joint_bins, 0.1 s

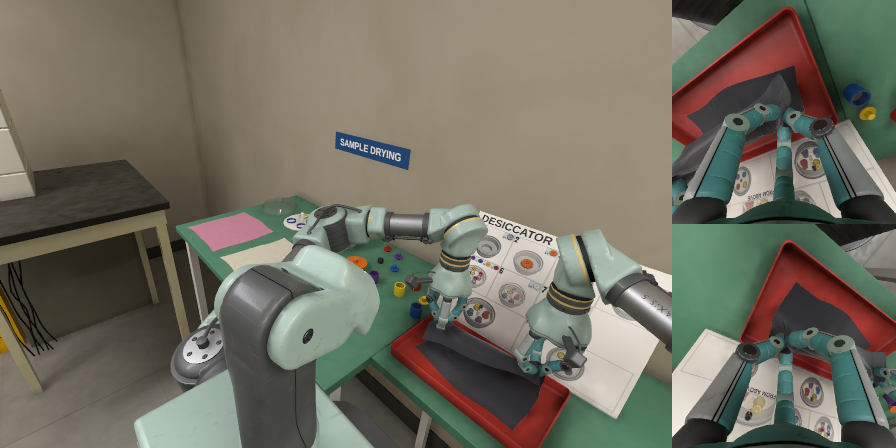R joints 106 21 -87 85 -119 124 113, 521 -79 124, 0 0 -100, -1 100 0, 4, tips 0 -2 147, 12 8 142, -11 9 148. L joints 102 27 -85 90 -123 125 111, 520 123 97, -1 0 -100, 0 100 0, 4, tips 0 5 148, 11 -6 148, -11 -6 147. Torso joints 246. Base. Camera -53 -150 616, 60 67 -44, 76 -65 3

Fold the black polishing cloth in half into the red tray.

126 127 127 124 127 126 126 8 128 128 128 128 128 128 128 128 128 126 127 127 123 127 126 126 0 128 128 128 128 128 128 128 128 128 128 128 128 128
